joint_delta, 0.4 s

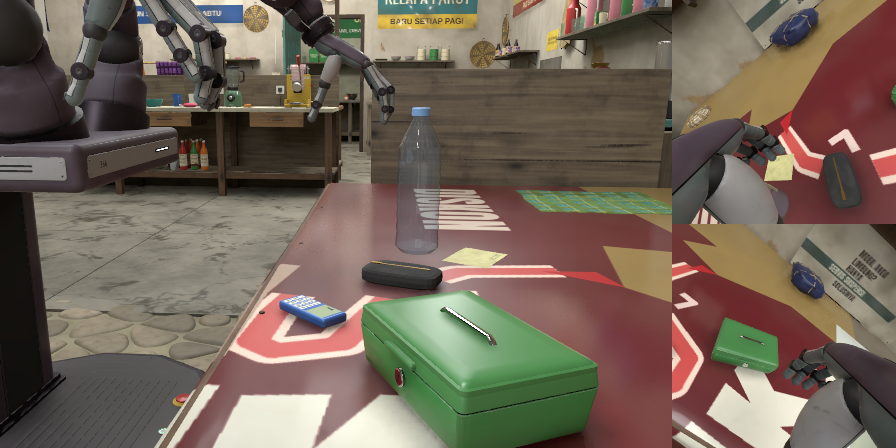R joints 35 1 -5 110 21 30 -61, 420 -534 346, 0 0 -100, 100 0 0, 114, tips 15 -24 137, 21 109 141, 4 109 141, -13 110 136, -28 111 118. L joints -75 56 -59 107 30 16 7, 584 5 306, 0 0 -100, -100 0 0, 114, tips 15 24 137, 21 -109 141, 4 -109 141, -13 -110 136, -28 -111 118. Torso joints 450. Camera 654 -1085 348, -8 97 -22, 100 8 0

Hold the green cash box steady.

R520505518501506496491500 L502503502501510496492500 T457
